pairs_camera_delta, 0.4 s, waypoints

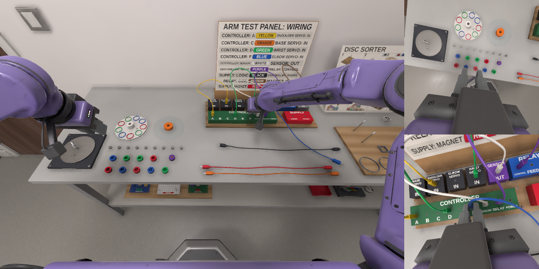R 224 -106 737, 1 8 100, 100 1 -1, 11. L -291 -15 458, 0 28 96, 100 1 0, 21. Head 0 52. Camera 595, 0 -62 -78

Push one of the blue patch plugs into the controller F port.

R: position x=+0 y=+7 z=+9 rotation rx=-0.5 ry=-0.1 rz=+0.3 grip=-11 | L: position x=+0 y=-1 z=-1 | head pan=-0.6 tilt=+0.0
